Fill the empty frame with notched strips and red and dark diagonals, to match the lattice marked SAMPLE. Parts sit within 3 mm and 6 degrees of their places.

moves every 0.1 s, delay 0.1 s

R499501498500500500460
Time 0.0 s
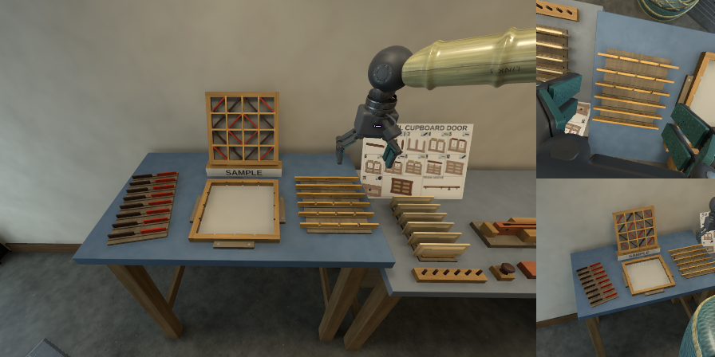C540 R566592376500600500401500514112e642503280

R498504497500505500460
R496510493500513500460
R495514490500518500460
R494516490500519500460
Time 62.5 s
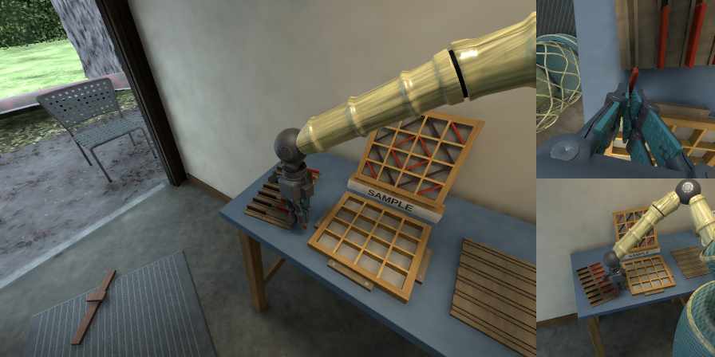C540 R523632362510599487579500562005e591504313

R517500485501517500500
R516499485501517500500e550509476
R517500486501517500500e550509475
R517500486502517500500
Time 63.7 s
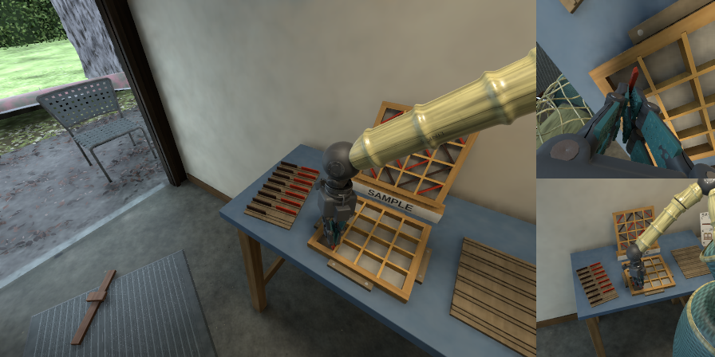C540 R542634348501599488599500512005e604496298

hold
hold
R495499502
R494499503
hold
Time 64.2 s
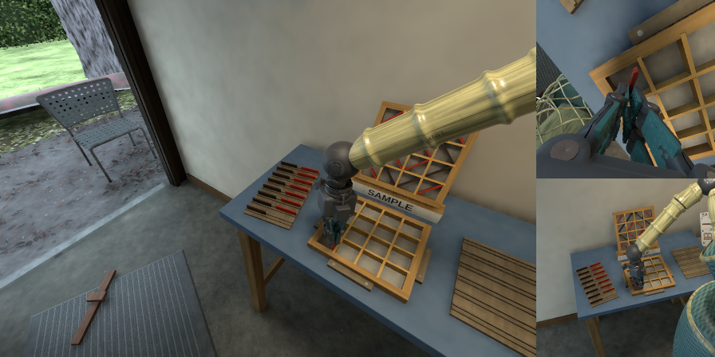C540 R541634349501599488599500512005e603496298

hold
hold
R498503501
R499505503
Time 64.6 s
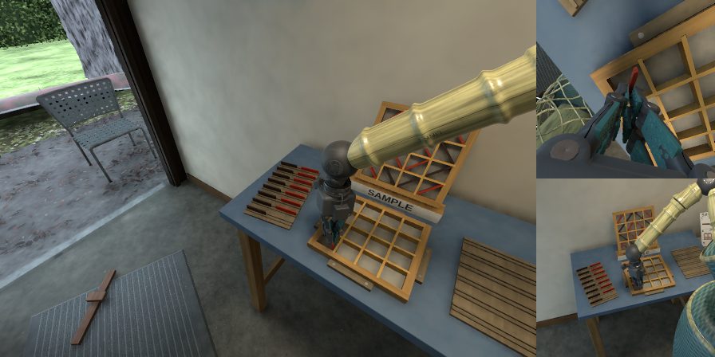C540 R541634349501599488599500512005e603496298

R499505503
R497504502
R496504499
R496504499
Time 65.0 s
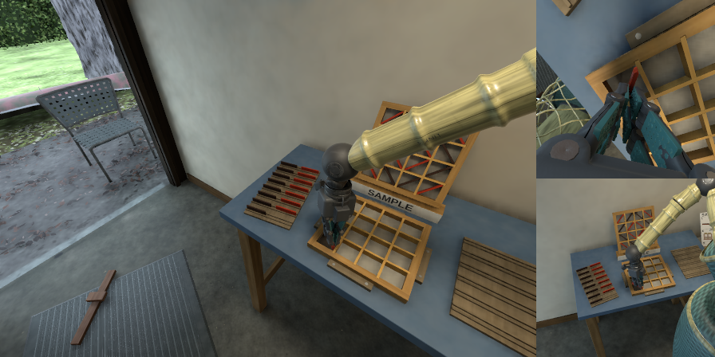C540 R542636350501599488599500512005e603497299

R497506500497500500500
R497507502494500499500
R497509502494500499500
R496509502496500500500
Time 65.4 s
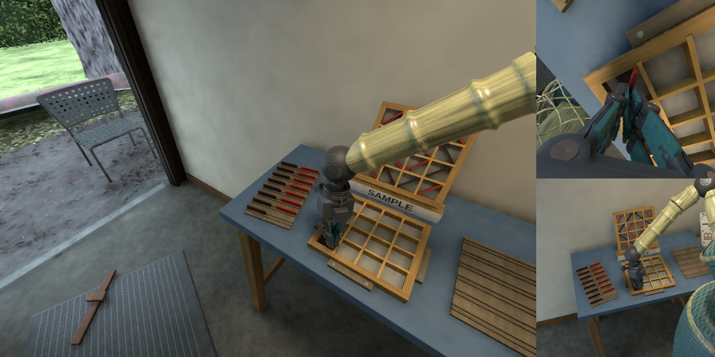C540 R542639349502598482599500512005e603501303

R497505501498500500500
hold
hold
hold
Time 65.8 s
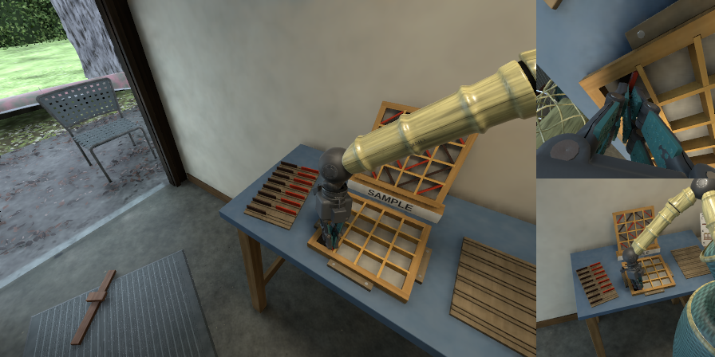C540 R542641350502598480599500512005e603502304

R496501501500500500510
R496501501500500500506
hold
hold
R497495501
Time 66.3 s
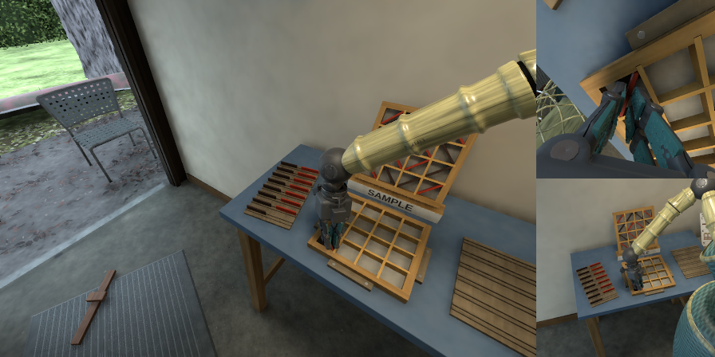C540 R541641350502598479599500512012e603503305

R496485501500499500500
R487480506500495500500
R475482514500489500500
R466488520500485499514
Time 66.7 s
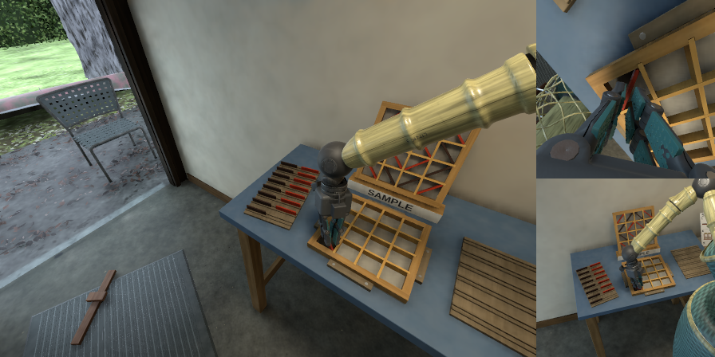C540 R540636351503598479599501515012e602501304

R463494522500483499500
R463498522500482500500
R463499522501482501500
R463500522501482501500
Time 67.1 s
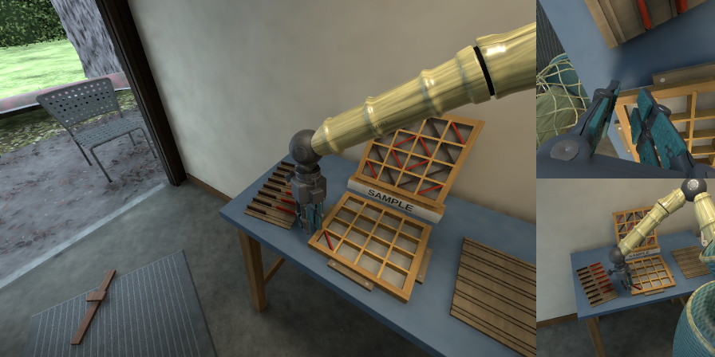C540 R524632361509598481591500542026e587504315

R463500523500482500500
R463501522500482500500
R464501522501483500500
R464500522501482500500
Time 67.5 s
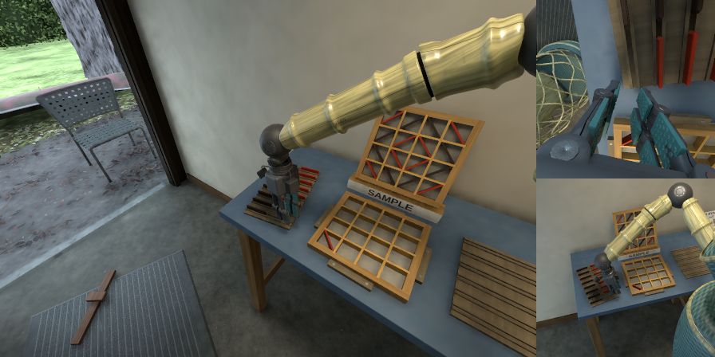C540 R509632371514598484575500566026e574510324

R463500522500482500500
R465501521501483501500
R469502518501485501500e510520509
R475502515501488500500e514518507
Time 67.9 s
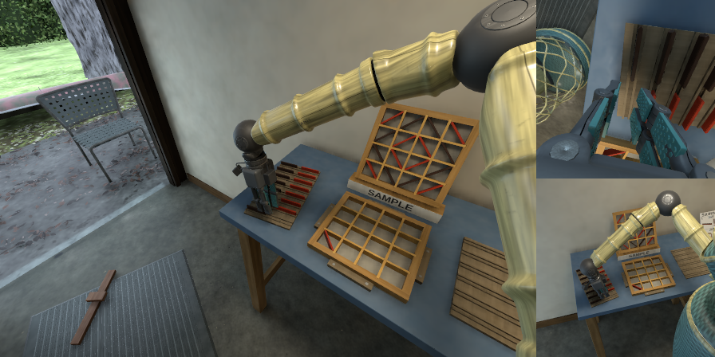C540 R496632379517598487558500581026e564515329

R481502511500491500500e521519506
R488503506500495500500
R494501503
hold
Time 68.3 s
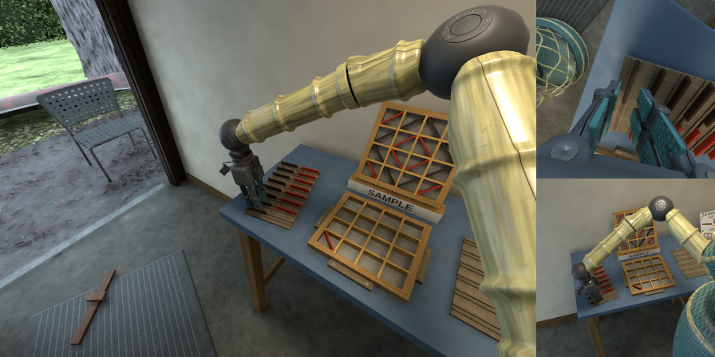C540 R488633384519598490546500589026e556518332

R498500500
hold
hold
R499500500500499500500
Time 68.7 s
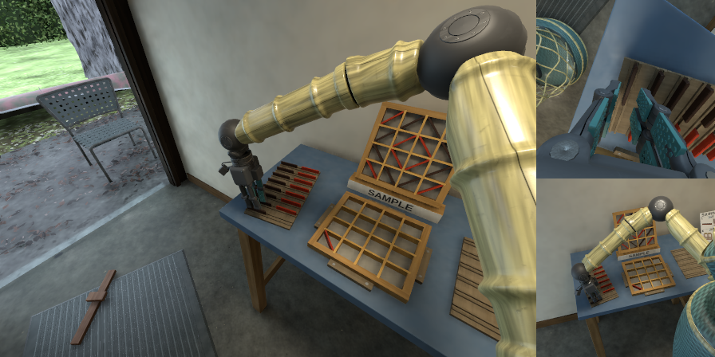C540 R488633384519598490546500589026e556518332

R499500499
R499501499500500500500
hold
hold
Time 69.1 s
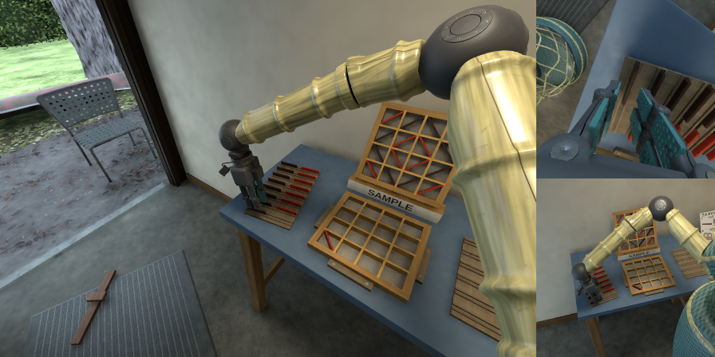C540 R488633384518598491545500589026e557518332

hold
R499510501
R499520502
R499519501
R498511501
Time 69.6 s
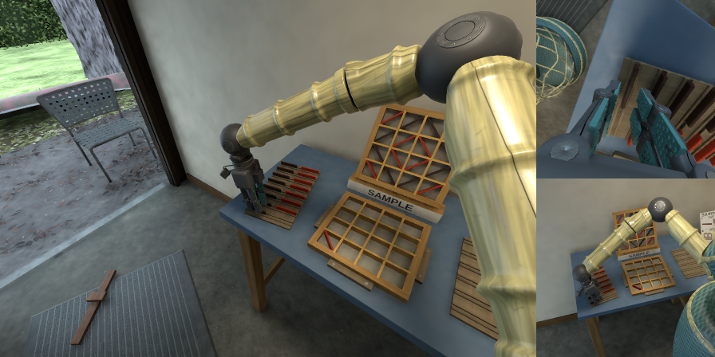C540 R489639384519598490546500589026e556521334

R498504500
hold
hold
R498500500500500500474
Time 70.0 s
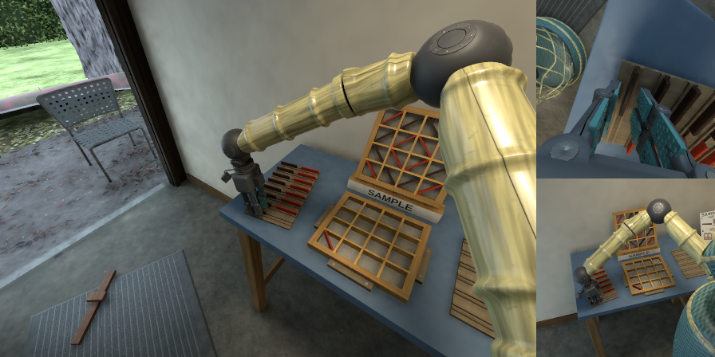C540 R489641384518598490546500589026e556522334

hold
hold
hold
R498499501
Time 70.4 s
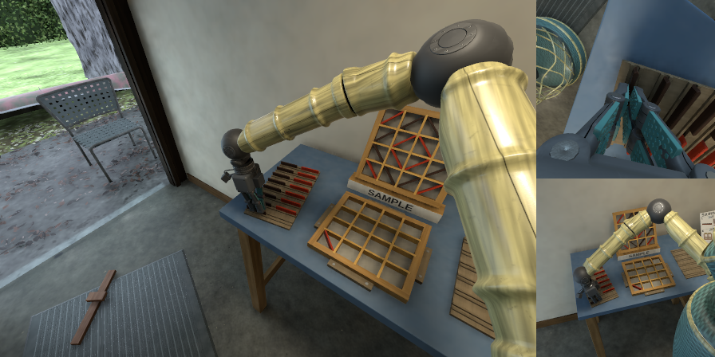C540 R489640384518598491546500589005e556521334

R499490500
R502480498500501500500
R515481489500507501500
R529487479500514501500
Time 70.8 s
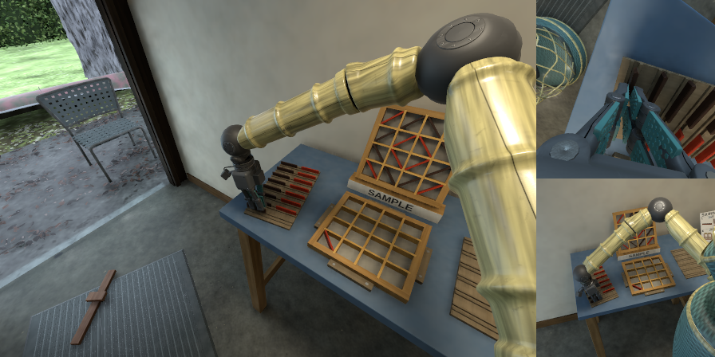C540 R489636384518598491546500589005e557519332

R539494473501518501500
R541498471501519501500
R541499470500519501500
R541499470500519501500e576499470
